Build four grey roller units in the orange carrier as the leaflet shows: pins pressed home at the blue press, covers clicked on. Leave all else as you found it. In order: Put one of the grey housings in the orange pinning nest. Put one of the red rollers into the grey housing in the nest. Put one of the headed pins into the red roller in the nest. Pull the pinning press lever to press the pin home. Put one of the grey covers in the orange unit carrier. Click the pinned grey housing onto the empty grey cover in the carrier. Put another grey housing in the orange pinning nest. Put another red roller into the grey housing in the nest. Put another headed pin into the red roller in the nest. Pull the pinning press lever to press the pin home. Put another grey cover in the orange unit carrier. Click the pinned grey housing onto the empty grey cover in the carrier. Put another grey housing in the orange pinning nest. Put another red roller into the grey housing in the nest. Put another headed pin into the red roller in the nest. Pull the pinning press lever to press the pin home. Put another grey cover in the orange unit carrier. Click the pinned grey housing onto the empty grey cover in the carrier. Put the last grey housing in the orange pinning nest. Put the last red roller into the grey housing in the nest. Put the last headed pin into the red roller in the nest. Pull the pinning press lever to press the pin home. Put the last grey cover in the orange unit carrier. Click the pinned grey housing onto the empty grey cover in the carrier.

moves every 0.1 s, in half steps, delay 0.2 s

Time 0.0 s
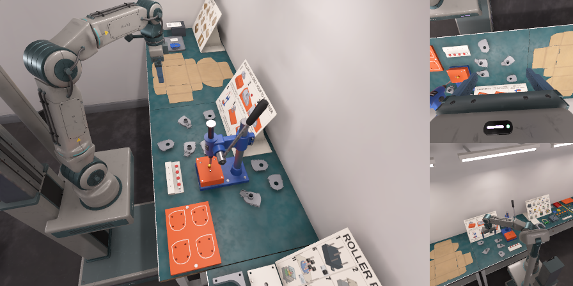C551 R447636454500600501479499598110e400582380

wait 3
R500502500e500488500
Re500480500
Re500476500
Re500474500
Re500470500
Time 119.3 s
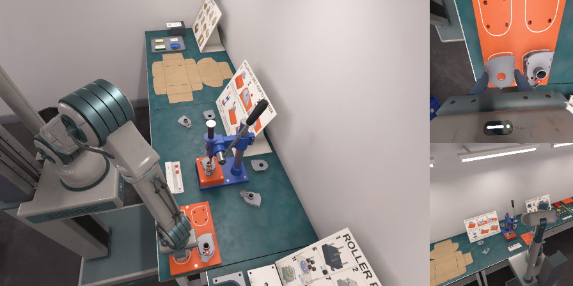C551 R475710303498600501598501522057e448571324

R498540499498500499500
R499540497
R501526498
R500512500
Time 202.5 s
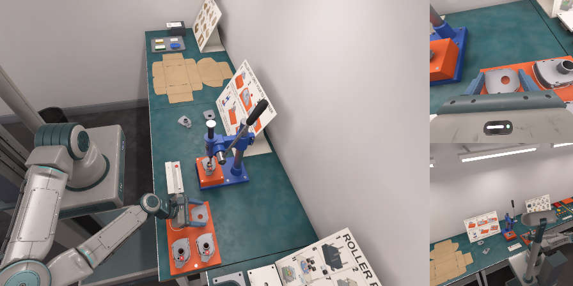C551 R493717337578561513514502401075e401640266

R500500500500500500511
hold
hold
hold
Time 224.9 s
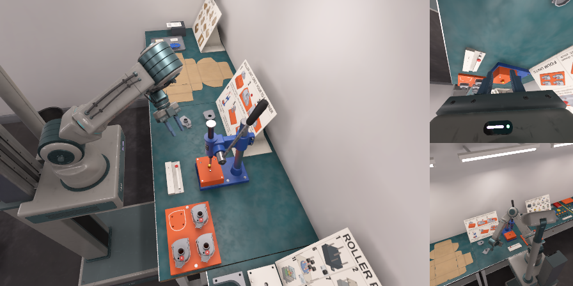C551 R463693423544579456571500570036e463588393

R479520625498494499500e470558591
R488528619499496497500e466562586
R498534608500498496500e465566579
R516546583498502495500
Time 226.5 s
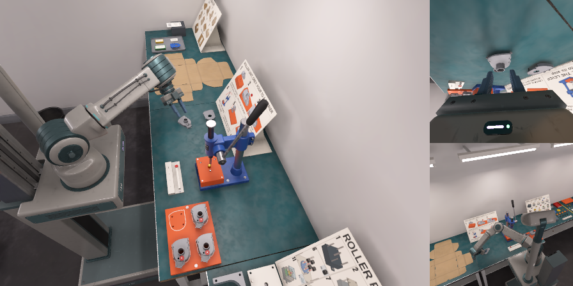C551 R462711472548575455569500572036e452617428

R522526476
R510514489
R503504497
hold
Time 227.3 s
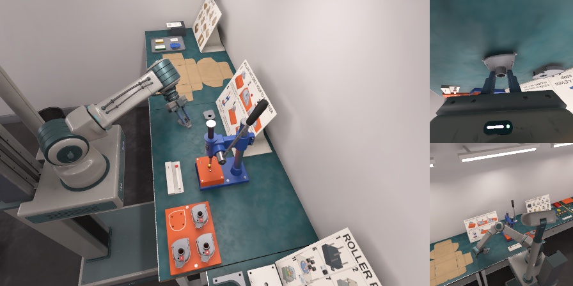C551 R468717466548576455569499572022e456619424

hold
hold
hold
hold
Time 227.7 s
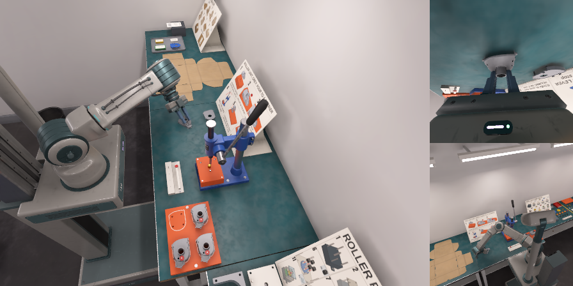C551 R468717466548576455569499572021e456619424

hold
R491472507
R486444510498502499500
R494424487497508501500
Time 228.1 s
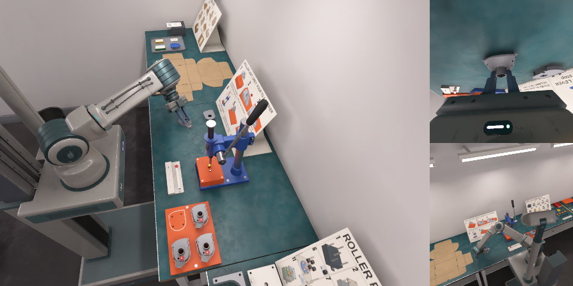C551 R468717466548576455569499572021e456619424

R510420457497514501500e519442456
R531426422499522502500e534440432
R545440401500526500500e537442418
R555456390500526500500e535448411
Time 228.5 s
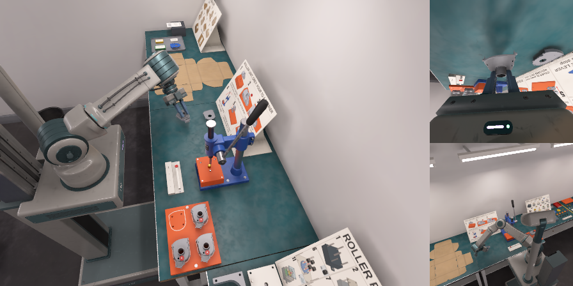C551 R467703463545575452572500569021e457609420

R559470386501526498500e531456409
R562478384501524498500e527462410
R560484384501524498500e523466410
R558488383501528498500e518472411
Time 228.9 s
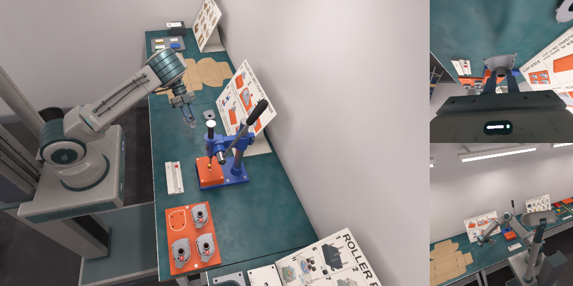C551 R479693440536576445584499554021e465597401

R554492383500530500500e515478414
R543502384499532502500e513488419
R532510390499530502500e512496428
R520516416499520502500
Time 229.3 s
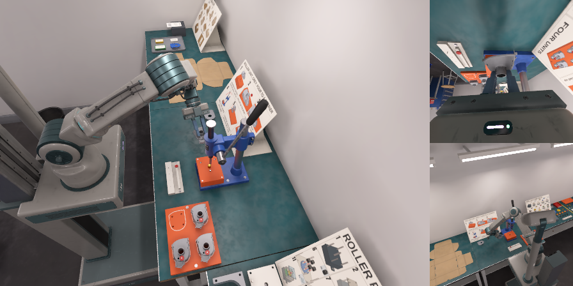C551 R491690415525576440593498536021e469591382

R512516445
R505510474500502500500
hold
R500500500
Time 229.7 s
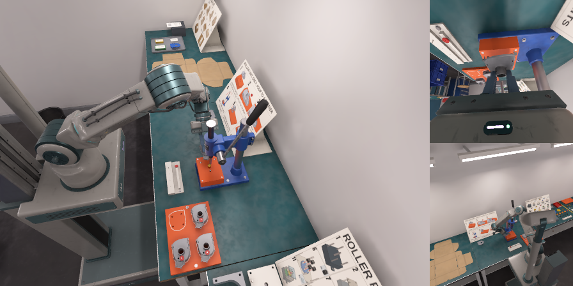C551 R496693397514576437598500522021e471591370

hold
R500500500
hold
hold
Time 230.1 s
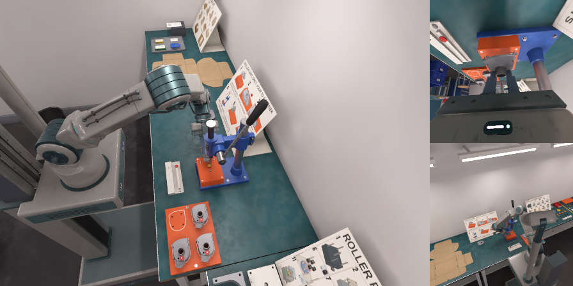C551 R497694396514576437598500521021e471591369

R502510482
R506518462
R508518450
R509512452
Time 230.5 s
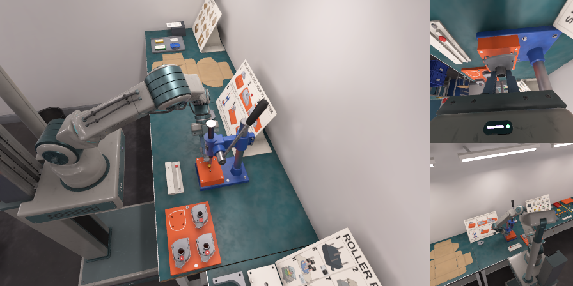C551 R497694394514576436598500521021e471591369

R506518466499502502500
R503528480
R501526492500500500500
R500518500
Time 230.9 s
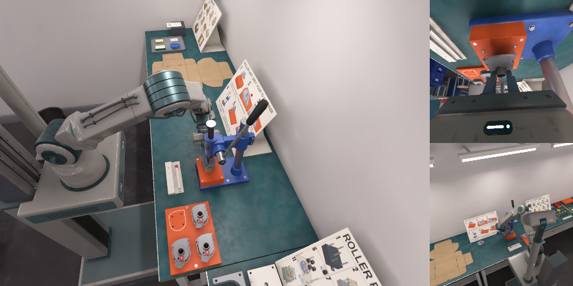C551 R499698385513576436598500521021e472591363

R499508502
hold
hold
hold
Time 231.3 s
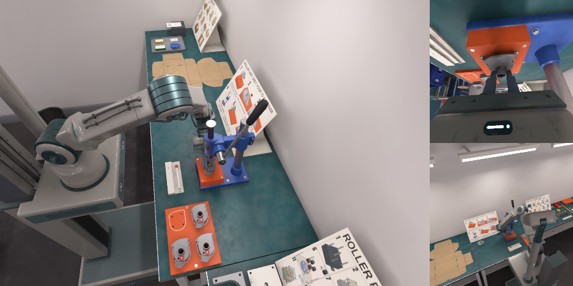C551 R499702384513576436598500521021e473594364

R500500500500500500513
hold
hold
hold
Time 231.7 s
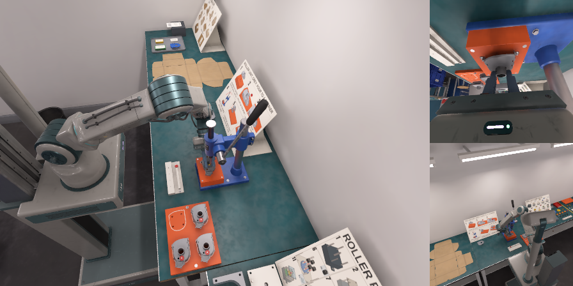C551 R499702384513576436598500521030e473594364

hold
hold
hold
hold
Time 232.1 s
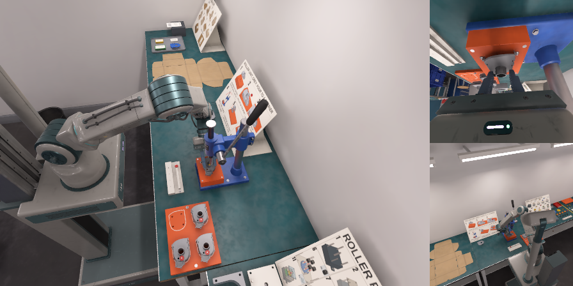C551 R499702384513576436598500521034e473594364

hold
hold
hold
hold
